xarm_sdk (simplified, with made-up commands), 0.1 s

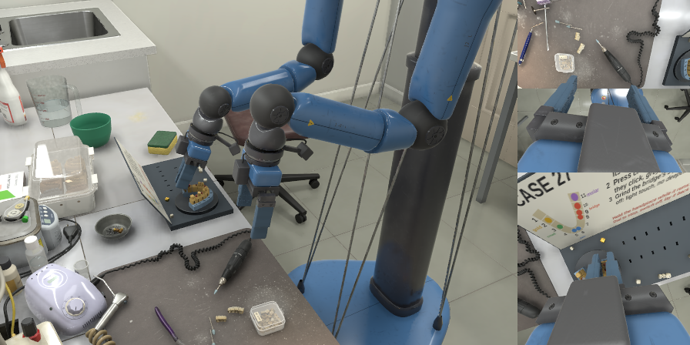R 519 -162 66, 41 -10 -91, -23 -97 0, 13. L 482 157 164, 17 -3 -98, -19 -98 0, 94. Base. Camera 795 811 716, -38 -76 -53, -89 45 -1
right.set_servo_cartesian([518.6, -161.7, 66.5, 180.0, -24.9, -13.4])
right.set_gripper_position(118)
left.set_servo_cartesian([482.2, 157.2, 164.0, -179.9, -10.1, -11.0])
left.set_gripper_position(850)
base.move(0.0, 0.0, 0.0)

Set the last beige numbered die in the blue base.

right.set_servo_cartesian([518.5, -161.7, 61.0, 179.9, -25.0, -13.5])
right.set_gripper_position(76)
left.set_servo_cartesian([482.4, 157.1, 163.9, -180.0, -10.0, -10.9])
base.move(0.1, 0.1, 0.0)
